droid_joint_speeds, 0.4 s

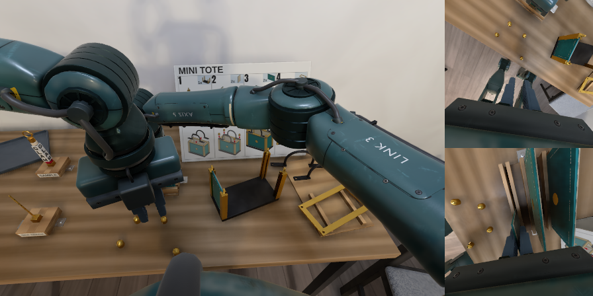R joints 87 -8 -101 57 -87 79 -19, 495 97 82, 1 0 -100, 100 -9 1, 7. L joints 116 30 -101 128 -70 78 -73, 301 69 223, 0 -1 -100, 23 -97 1, 17. Torso joints 390. Base. Head -9 43. Camera 111 -13 523, 72 -11 -69, -15 -99 0

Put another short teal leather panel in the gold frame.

[0.02, 0.01, 0.01, 0.01, 0.01, 0.02, 0.00, 1.00, 0.00, 0.00, 0.00, 0.00, 0.00, 0.00, 0.00, 0.84, 0.000, 0.000, 0.000, 0.000, 0.00, 0.00]
